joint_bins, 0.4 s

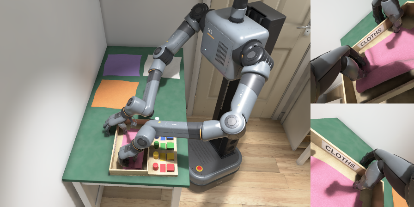R joints 51 8 -65 56 11 -72 90, 670 4 26, 3 -1 -100, 91 -40 3, 69, tips 18 4 124, 27 89 125, 6 90 125, -16 90 121. L joints 47 46 -63 79 56 -47 22, 657 191 28, -13 6 -99, -90 41 14, 15, tips 16 -31 124, 25 -62 124, 6 -63 125, -14 -63 121. Torso joints 708. Base. Camera 791 799 1051, -28 -64 -72, -92 40 0

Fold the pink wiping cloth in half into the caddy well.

123 133 129 140 125 123 129 184 128 128 128 128 128 128 128 128 128 128 128 128 128 128 128 128 128 128 128 44 128 128 128 128 127 128 128 128 128 128 128 128 128 128 128 128
